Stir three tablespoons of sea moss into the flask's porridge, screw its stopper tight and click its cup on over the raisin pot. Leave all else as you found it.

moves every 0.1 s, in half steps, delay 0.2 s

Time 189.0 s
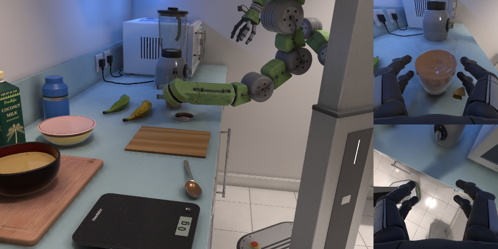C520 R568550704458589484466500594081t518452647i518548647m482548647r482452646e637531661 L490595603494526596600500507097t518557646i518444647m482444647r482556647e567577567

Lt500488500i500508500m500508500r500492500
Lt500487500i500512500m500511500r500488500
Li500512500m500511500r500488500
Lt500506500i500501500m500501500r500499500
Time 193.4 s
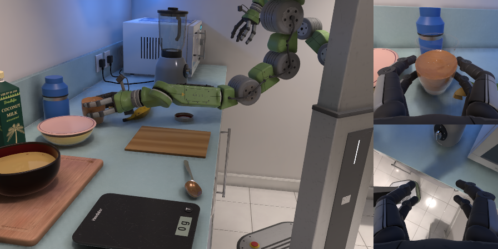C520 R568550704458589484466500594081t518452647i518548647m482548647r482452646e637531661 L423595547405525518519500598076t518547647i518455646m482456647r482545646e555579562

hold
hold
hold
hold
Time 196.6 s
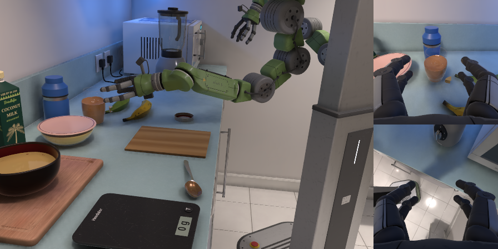C520 R568550704458589484466500594081t518452647i518548647m482548647r482452646e637531661 L441578543405526518518500598102t518559647i518441647m482441647r482559646e568577565

L520464497
L512478497
L507488497
L504494498
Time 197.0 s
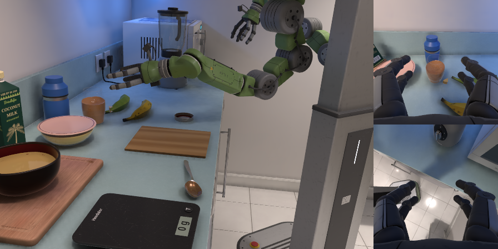C520 R568550704458589484466500594081t518452647i518548647m482548647r482452646e637531661 L446567542405526518519500598102t518559647i518441647m482441647r482559646e570574566

hold
hold
hold
hold
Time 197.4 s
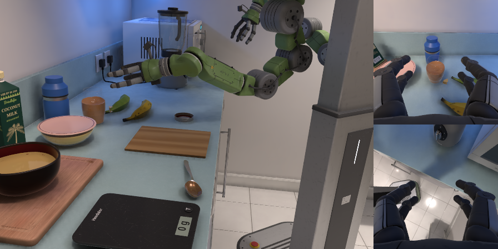C520 R568550704458589484466500594081t518452647i518548647m482548647r482452646e637531661 L446567542405526518519500598102t518559647i518441647m482441647r482559646e570574566

hold
hold
hold
hold
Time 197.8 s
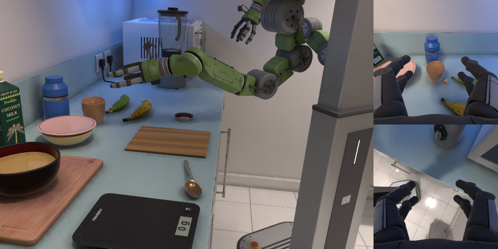C520 R568550704458589484466500594081t518452647i518548647m482548647r482452646e637531661 L446567542405526518519500598102t518559647i518441647m482441647r482559646e570574566

hold
hold
hold
hold
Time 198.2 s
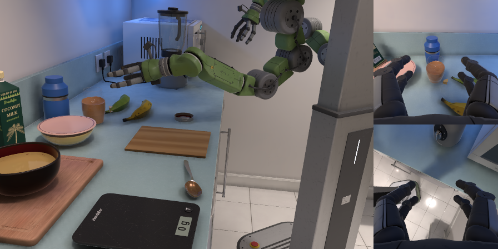C520 R568550704458589484466500594081t518452647i518548647m482548647r482452646e637531661 L446567542405526518519500598102t518559647i518441647m482441647r482559646e570574566

hold
hold
hold
hold
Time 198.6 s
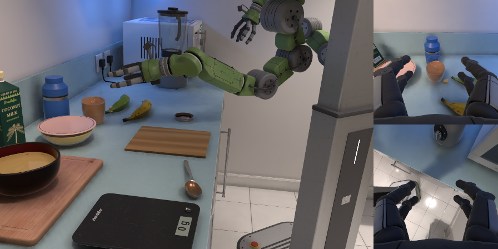C520 R568550704458589484466500594081t518452647i518548647m482548647r482452646e637531661 L446567542405526518519500598102t518559647i518441647m482441647r482559646e570574566

done
